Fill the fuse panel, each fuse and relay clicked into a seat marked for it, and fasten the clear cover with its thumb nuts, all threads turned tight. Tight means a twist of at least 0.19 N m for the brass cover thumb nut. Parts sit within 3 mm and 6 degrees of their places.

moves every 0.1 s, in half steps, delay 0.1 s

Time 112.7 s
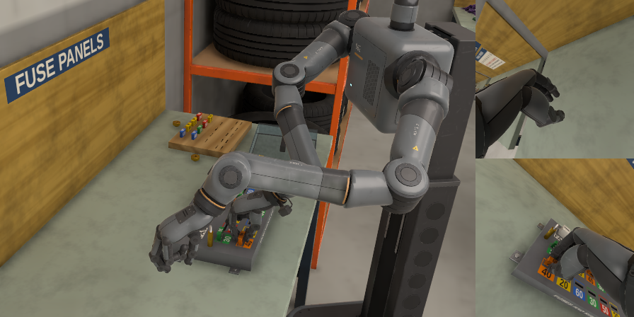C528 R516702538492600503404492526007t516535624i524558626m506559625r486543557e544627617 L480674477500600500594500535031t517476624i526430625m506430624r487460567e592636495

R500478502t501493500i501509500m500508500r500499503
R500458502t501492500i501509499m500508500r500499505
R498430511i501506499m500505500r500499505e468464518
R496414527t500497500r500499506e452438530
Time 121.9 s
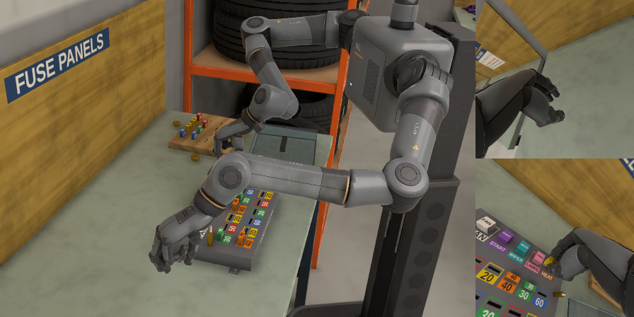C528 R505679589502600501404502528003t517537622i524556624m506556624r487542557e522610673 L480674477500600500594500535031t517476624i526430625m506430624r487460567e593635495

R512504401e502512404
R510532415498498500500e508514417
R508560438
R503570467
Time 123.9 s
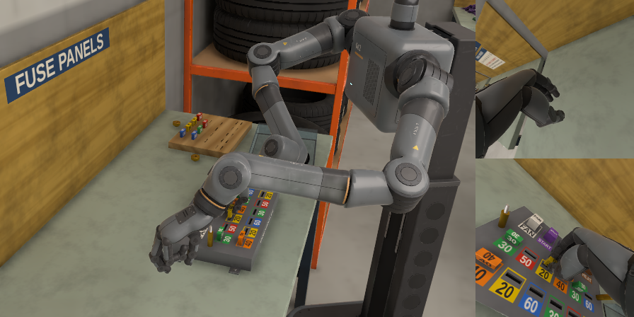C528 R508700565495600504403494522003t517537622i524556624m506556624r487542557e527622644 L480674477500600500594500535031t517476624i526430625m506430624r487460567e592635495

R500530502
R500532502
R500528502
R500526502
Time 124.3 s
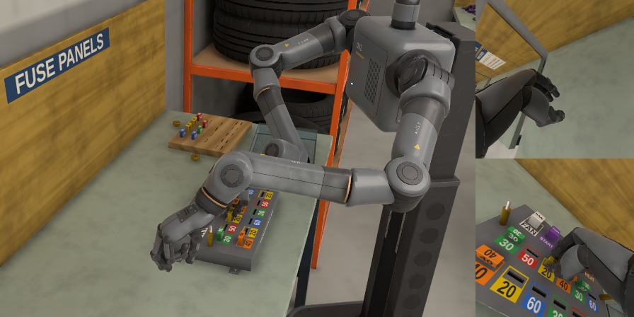C528 R508702565494600504403493522002t517537622i524556624m506556624r487542557e528623643 L481674477500600500594500535031t517476624i526430625m506430624r487460567e592635495

R500516502
R500506502
R500504502
hold
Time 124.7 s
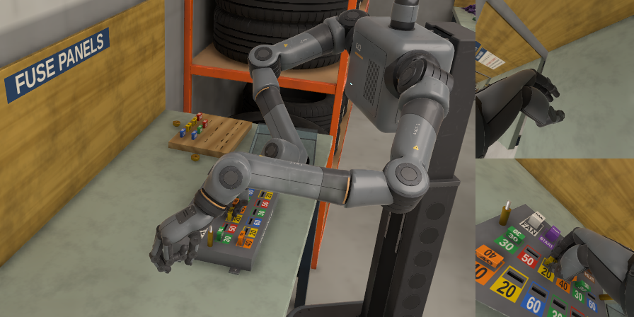C528 R508702565495600504403494522003t517537622i524556624m506556624r487542557e528623643 L480674477500600500594500535031t517476624i526430625m506430624r487460567e592636495

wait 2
R500504500t504529487i499485494m500484492
R500502500t501510496i500495498m500494497
Rt500499500i500501500m500501500
R500500502t500499500i500501500
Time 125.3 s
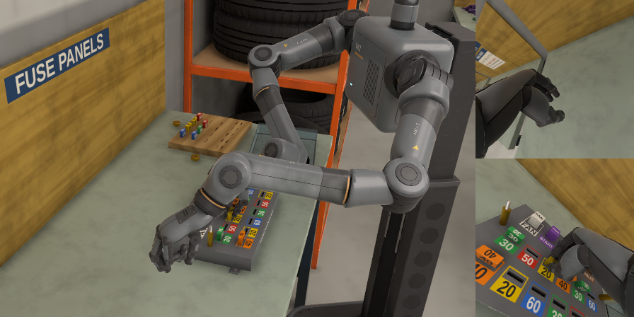C528 R508702565495600504403494522004t517536622i524557624m506556625r487542557e528623643 L480674477500600500594500535031t517476624i526430625m506430624r487460567e592635495

Rt500499500i500502500m500502500
R500496500t500498500i500502500m500502500
R500480500t500495500i501505500m500507500r500499501
R498458502t500491500i501508500m500509499r500499505e491476506
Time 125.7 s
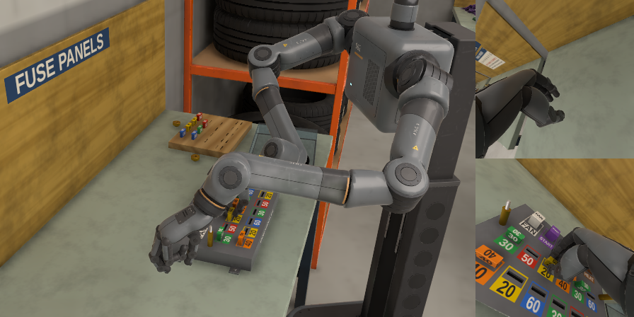C528 R508702565495600504403495522009t517534623i525559625m506559625r487542557e528623643 L480674477500600500594500535031t517476624i526430625m506430624r487460567e592636495

R498432511i501506500m500507500e485462517
R498416523t500497501m500503500r500499506e481458532
R493430554500502500500r500499505e479462558
R488456583e482468586
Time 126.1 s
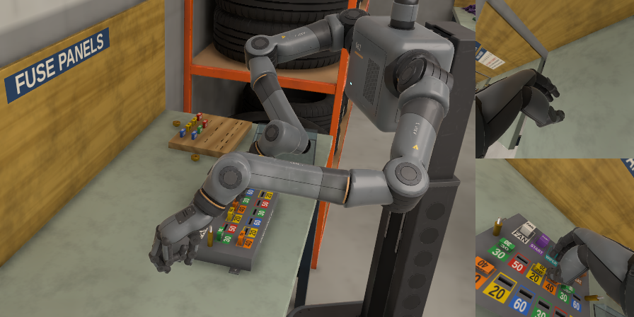C528 R508688568495600504403494522024t517526623i525566625m506567625r487541562e524616648 L480674477500600500594500535031t517476624i526430625m506430624r487460567e592635495

R485480600500502498500e490478595
R483496604r500500501e499484600
R484504606500502498500r500500501e507484600
R485506604e514482597
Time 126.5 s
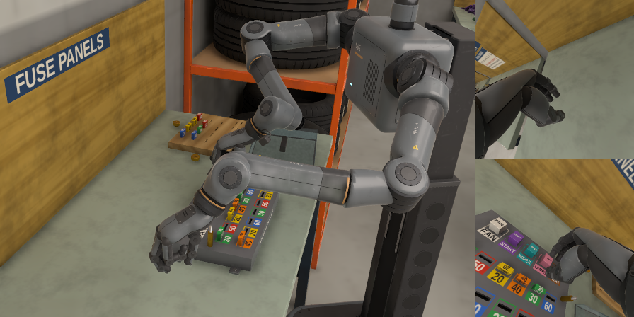C528 R504682588496600504403495523023t517527624i525566625m506567625r487540566e522610668 L480674477500600500594500535031t517476624i526430625m506430624r487460567e592635495

R485506604500502500500e522480596
R485506604e531480596
R484506606500502498500e538478593
R484506606e543474586
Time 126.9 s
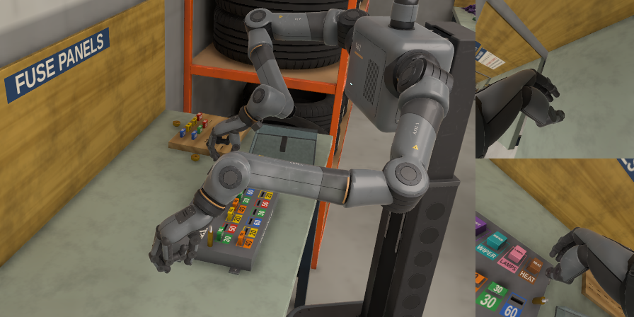C528 R501683611496600503403496524023t517527624i525566625m506567625r487540567e526606690 L480674477500600500594500535031t517476624i526430625m506430624r487460567e592635495

R485504604500502498500e548472581
R485504604e554472580
R483504604500502500500e561472573
R483504604500502500500e564472564
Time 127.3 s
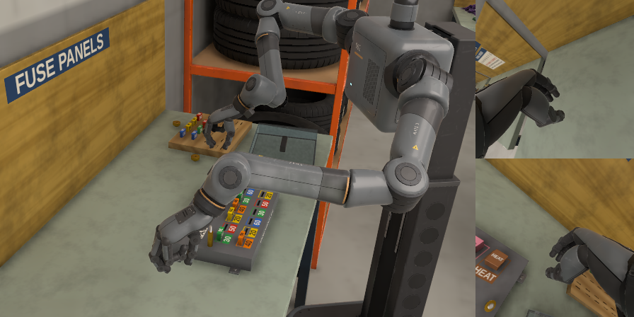C528 R497685634498600502403497526023t517527624i525567625m506567625r487540567e537600709 L480674477501600500594500535031t517476624i526430625m506430624r487460567e592635495

R483506604500502500500e564472556
R485506604500502500500
R483504604500502498500
R484504606500502498500
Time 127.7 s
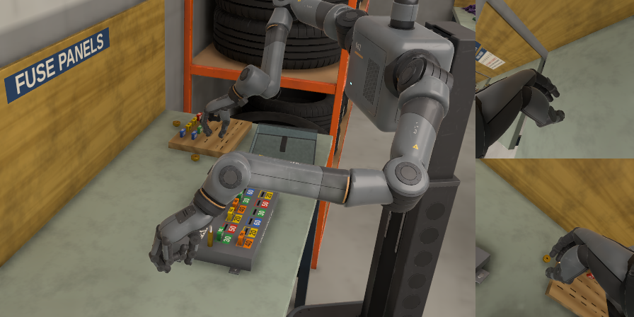C528 R493686657498600502404497527023t517527624i525567625m506567625r487540567e551594722 L480674477500600500594500535031t517476624i526430625m506430624r487460567e592635495

R484504606498502500500
R485504604498502500500
R483504604
R483504604500502498500
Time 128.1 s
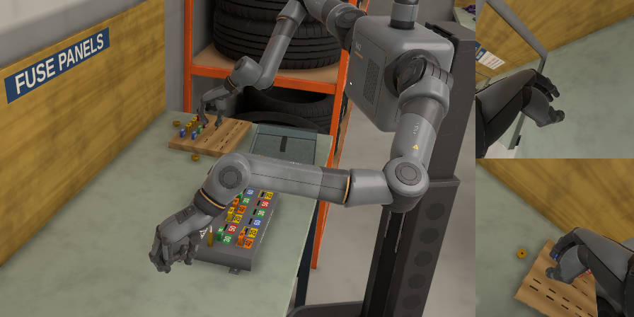C528 R489687680499600501404498528023t517527624i525567625m506567625r487540567e565589729 L480674477500600500594500535031t517476624i526430625m506430624r487460567e592635495

R483504604
R483506604500502500500
R485512600500504500500
R486522594
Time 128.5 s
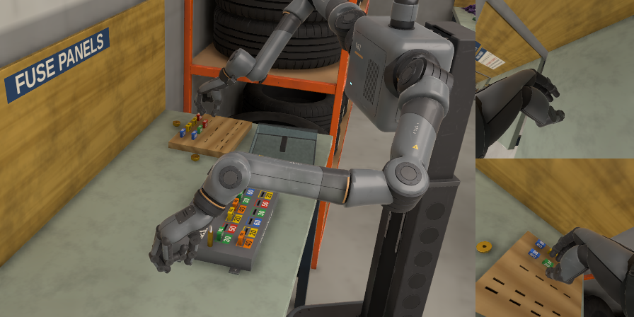C528 R485688701500600501404499529023t517527624i525567625m506567625r487540567e572586731 L480674477500600500594500535031t517476624i526430625m506430624r487460567e592635495

R489534569
R493544544498502500500
R497538521
R499526506e483508495
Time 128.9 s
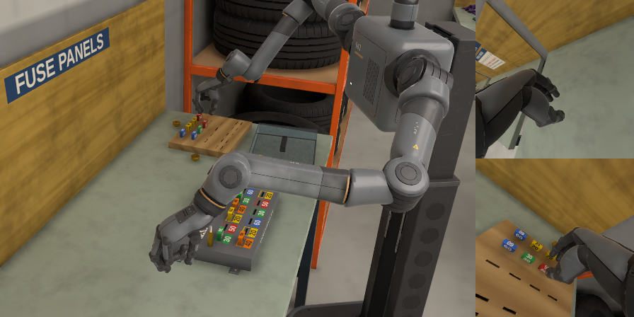C528 R482695719500600500405500531023t517527624i525567625m506567625r487540567e571588731 L480674477500600500594500535031t517476624i526430625m506430624r487460567e592635495

R500510500e491502497
Re496502499
hold
R500500500
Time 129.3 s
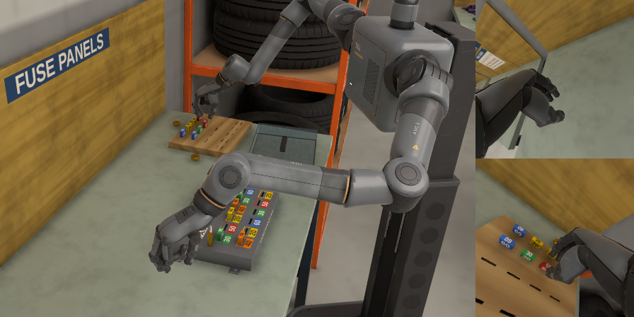C528 R482699720500600500405500531023t517527624i525567625m506567625r487540567e569589731 L480674477500600500594500535031t517476624i526430625m506430624r487460567e592635495

hold
hold
R500508500
R500518500502500500500
R500526500
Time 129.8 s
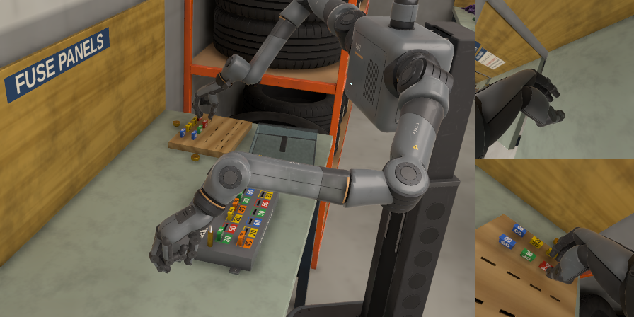C528 R482699720500600500405500531023t517527624i525567625m506567625r487540567e569590731 L480674477500600500594500535031t517476624i526430625m506430624r487460567e592635495

R500528500t500504500i500497500m500497500
R502524500t500506500i500495500m500495500
R502514500m500495500
R502506500t500505500i500495500m500495500
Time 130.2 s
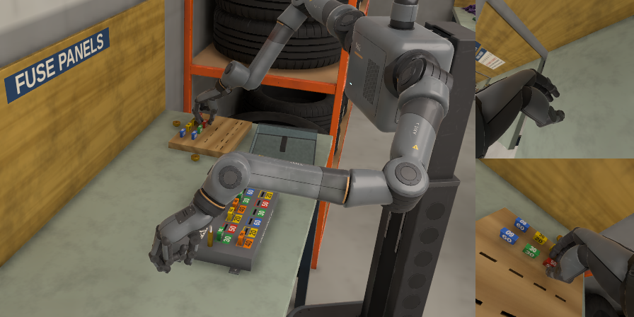C528 R482705720500600501405500531018t517529624i525564625m506564625r487540567e566593730 L480674477500600500594500535031t517476624i526430625m506430624r487460567e592635495

Rt500505500i500495500m500495500
Rt500505500i500495500m500495500
Rt500505500i500495500m500495500
Rt501508498i500496499m500497499
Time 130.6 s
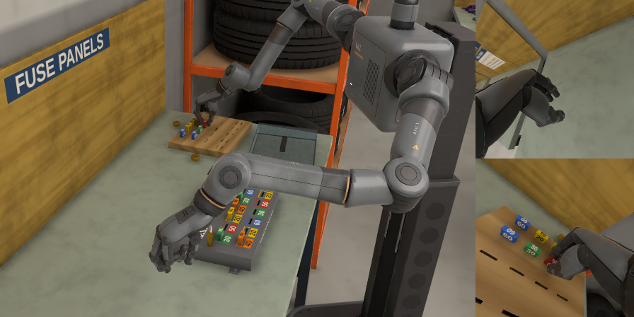C528 R482706720500600501405500531008t517535624i525559625m506559625r487540567e566593730 L480674477500600500594500535031t517476624i526430625m506430624r487460567e592635495

Rt503524490i499489495m500490494r500500498
Rt505537480i499482491m500483490r500500497
Rt506540476i498479489m500481488
Rt506539478i498478490m500480489r500500497
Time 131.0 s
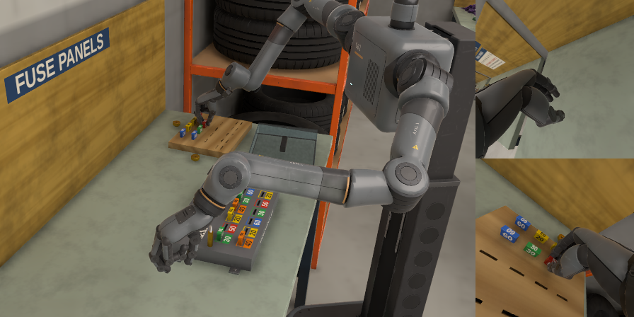C528 R482706720500600501405500531003t517538623i524558625m506557624r487540565e566593730 L480674477500600500594500535031t517476624i526430625m506430624r487460567e592635495

Rr500500497
R500498500
R500486500m500479488r500500497
R500468500
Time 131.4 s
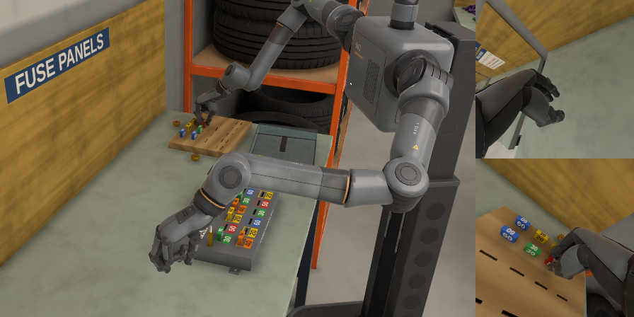C528 R482706720500600501405500531003t516538623i524558625m506557624r487540562e566593730 L480674477500600500594500535031t517476624i526430625m506430624r487460567e592635495

R502440498
R502420489r500501498
R504418465502498500500
R509432436
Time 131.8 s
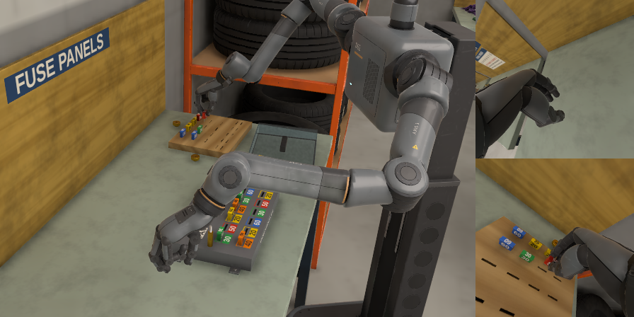C528 R482694719500600501405499531003t516538623i524558625m506557624r487540559e572587731 L480674477500600500594500535031t517476624i526430625m506430624r487460567e592635495

R512458413500498500500t507538478i498477489r500501498
R512484401
R510496395
R510496395500498500500
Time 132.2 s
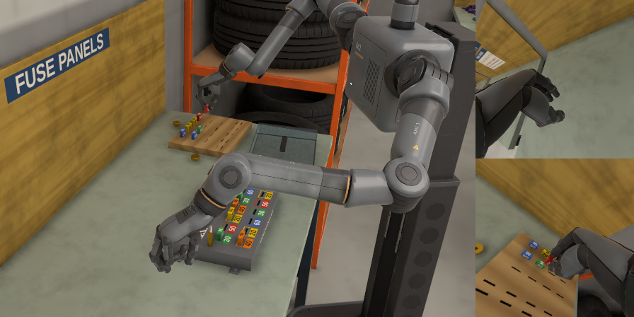C528 R485684702499600501405499530003t516538623i524558625m506557624r487542557e574584731 L480674477500600500594500535031t517476624i526430625m506430624r487460567e592635495

R512496394e458512489
R514496394e448514482
R512496394e444518479
R512496394500498500500e441518476
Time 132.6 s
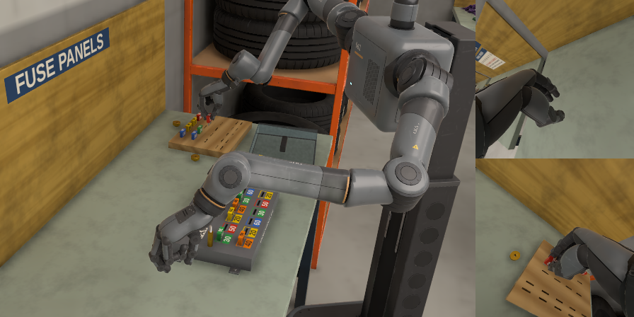C528 R488683678499600501404499529003t516538623i524558625m506557624r487542556e564587728 L480674477500600500594500535031t517476624i526430625m506430624r487460567e592635495

R512496394
R513498396500498500500
R512496394498498500500
R512494394e431522443
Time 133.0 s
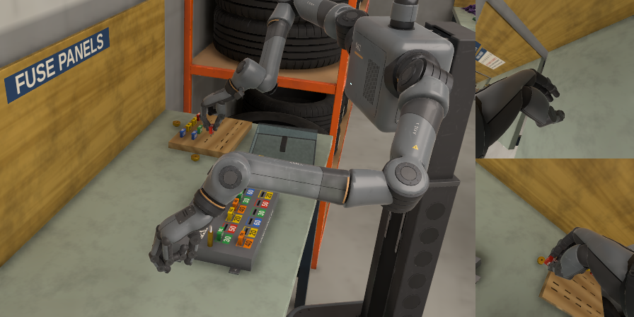C528 R491682655499600501404499528003t516538623i524558625m506557624r487542556e550592721 L480674477500600500594500535031t517476624i526430625m506430624r487460567e592635495

R515496396500498500500
R513496396
R513496396
R512496394500498502500e445520418
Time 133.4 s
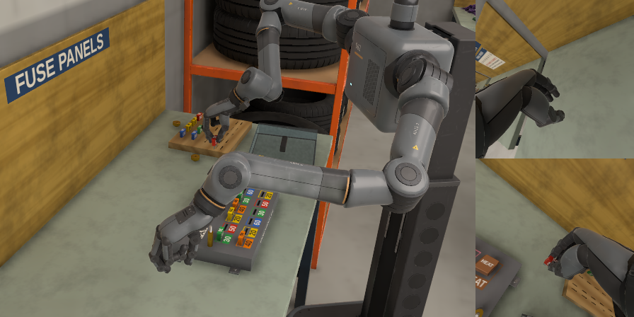C528 R495681632499600501404498527003t516538623i524558625m506557624r487542556e536598707 L480674477500600500594500535031t517476624i526430625m506430624r487460567e592635495

R512494394e450520411
R514494394e458518410
R513496396498498500500e466516406
R513496396
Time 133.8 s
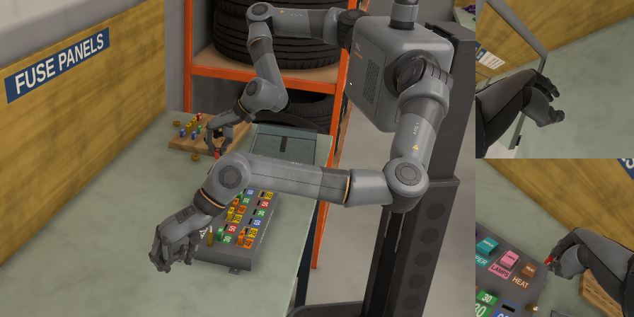C528 R498680608498600501403498526003t516538623i524558625m506557624r487542556e525603688 L480674477500600500594500535031t517476624i526430625m506430624r487460567e592635495

R513494396
R515496396
R513496396500498502500e495510401
R512496394e503506400
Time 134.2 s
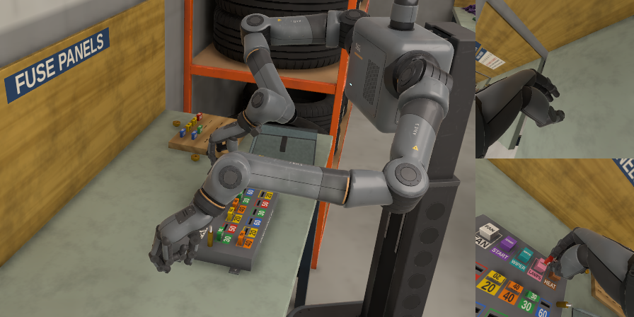C528 R501679585498600501403498525003t516538623i524558625m506557624r487542556e521607667 L480674477500600500594500535031t517476624i526430625m506430624r487460567e592636495

R512496394e512510401
R513504400498498500500e518514406
R510532417e524526417
R508560440498498502500e527536434
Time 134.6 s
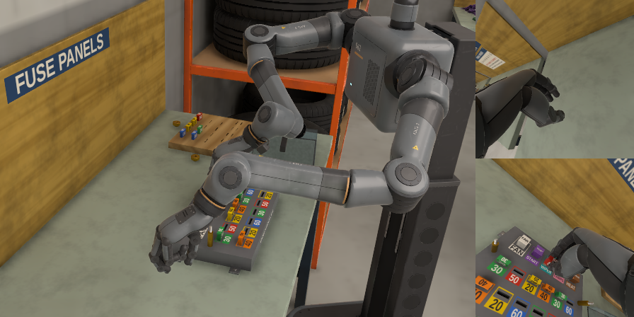C528 R504679562497600501403497524003t516538623i524558625m506557624r487542556e524610644 L480674477500600500594500535031t517476624i526430625m506430624r487460567e592635495

R505572469498498502500e522534462
R501566492
R498548502
R499528504
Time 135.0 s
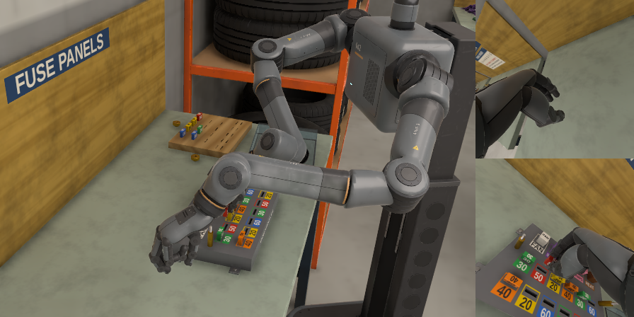C528 R506693553496600501403496523003t516538623i524558625m506557624r487542556e529617634 L480674477500600500594500535031t517476624i526430625m506430624r487460567e592635495

R500512502
hold
hold
hold
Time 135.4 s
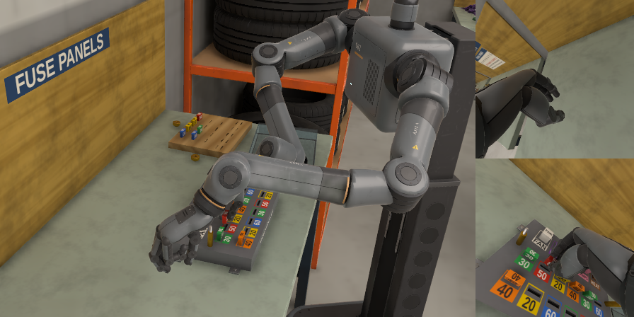C528 R505697554496600501403496523003t516538623i524558625m506557624r487542556e530619634 L480674477500600500594500535031t517476624i526430625m506430624r487460567e592635495

R502508502503498506500
R504516499506498509500
R504520499t508537479r500501500
R502522500
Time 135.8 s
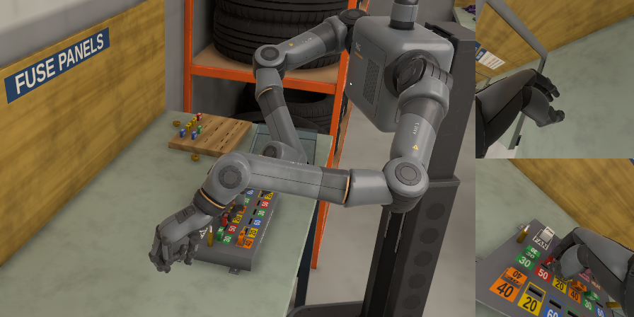C528 R506699554492600503403492522003t516538623i524558625m506557624r487542556e531620632 L480674477500600500594500535031t517476624i526430625m506430624r487460567e592635495

R500526500
R500528502500500500500
R500530502
R500530500
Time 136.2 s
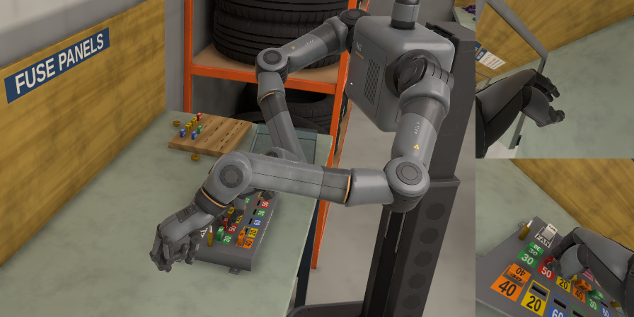C528 R506702554491600503403491522003t517538623i524558624m506557624r486543556e532622631 L481674477500600500594500535031t517476624i526430625m506430624r487460567e592635495

Rt506539478i498478490m500480489
hold
R500516500
R500506500
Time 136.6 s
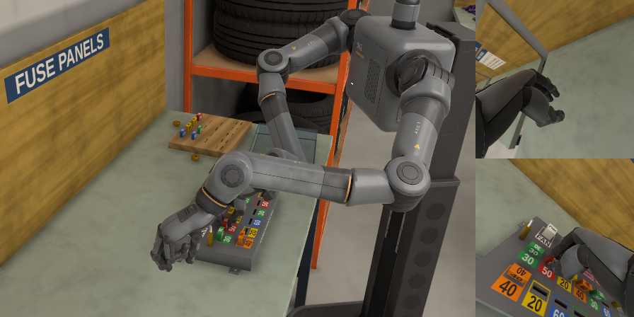C528 R506702554491600503403490522002t516539623i524558625m506558624r486543556e533623631 L481674477500600500594500535031t517476624i526430625m506430624r487460567e592635495

R500506500
hold
hold
hold
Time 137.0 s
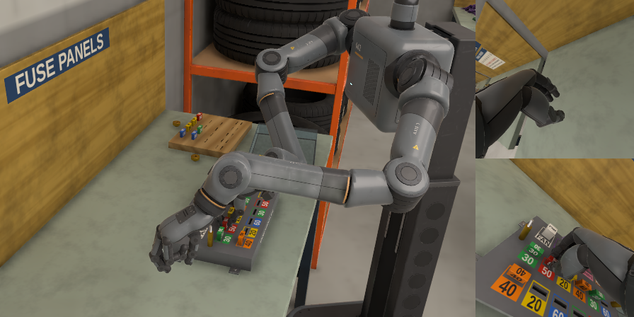C528 R506702554491600503403491522003t516539623i524558625m506558625r486543556e532623631 L480674477500600500594500535031t517476624i526430625m506430624r487460567e592635495

R500504500t505530485i499483493m500484492
Rt501511496i500494498m500494497
R500502500t500499500i500501500m500501500
Rt500499500
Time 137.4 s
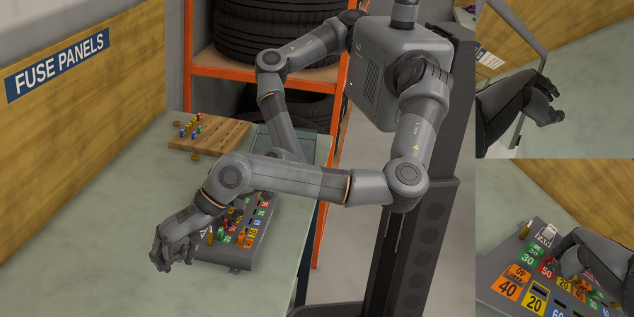C528 R506702554492600503403491522004t516538623i525558625m506558625r486543556e532622631 L480674477500600500594500535031t517476624i526430625m506430624r487460567e592635495

R500500500t500499500i500502500m500502500
R500496500t500499500i500502500m500502500e498490498
R500480500t500494500i501505500m500505500r500499502
R500460502t500490500i501508500m500508500r500499505
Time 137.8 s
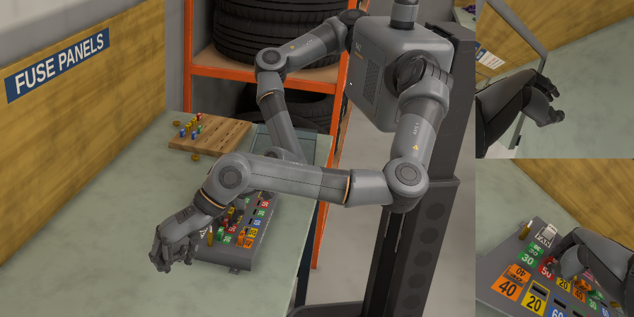C528 R506701553492600503403491522009t516535623i525561625m506561625r486543556e532622631 L480674477500600500594500535031t517476624i526430625m506430624r487460567e592635495

R500432510t501490500i501506500m500506500r500497506
R496416525t501495500i500502500m500503500r500498506e472454537
R491428554r500499505e467456558
R485454582500502498500r500500504e469466578
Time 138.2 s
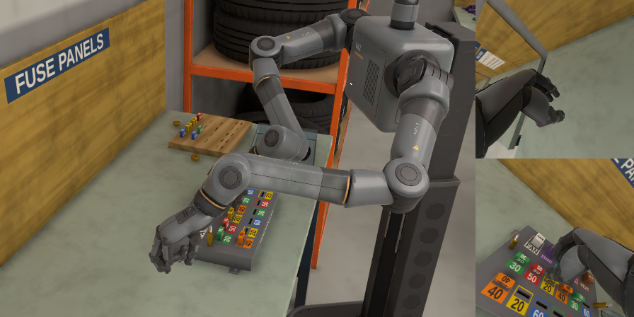C528 R505686557491600503403491522025t517526623i525567625m506567625r487540563e528615636 L480674477500600500594500535031t517476624i526430625m506430624r487460567e592635495

R484480598e475478591
R483498604500502498500e484488594
R482506607500502498500e490486599
R483506604e498482596
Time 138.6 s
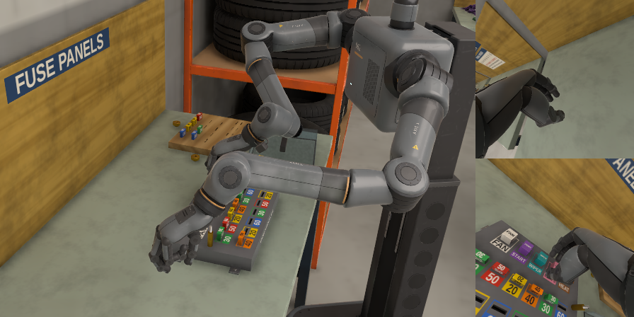C528 R501683579493600502403492523024t517526623i525567625m506567625r487540566e522609656 L480674477500600500594500535031t517476624i526430625m506430624r487460567e592635495

R483504604502502498500e506484594
R483504604502504498500e514486595
R483506604500502498500e520482592
R483506604500502498500e525476589
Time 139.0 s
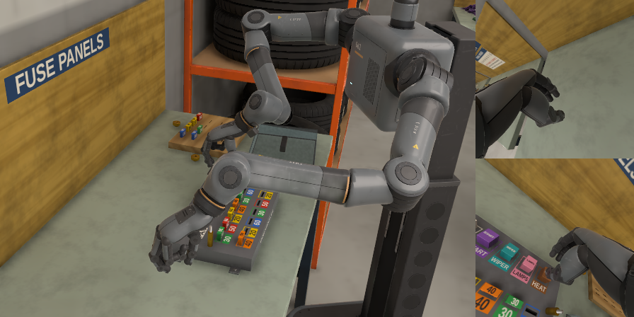C528 R497684602494600502403494525024t517526623i525567625m506567625r487540566e523606678 L480674477500600500594500535031t517476624i526430625m506430624r487460567e592635495

R483504602e533478588
R483504602500502498500e539478585
R483504602e544476582
R483504604500502498500e552476576
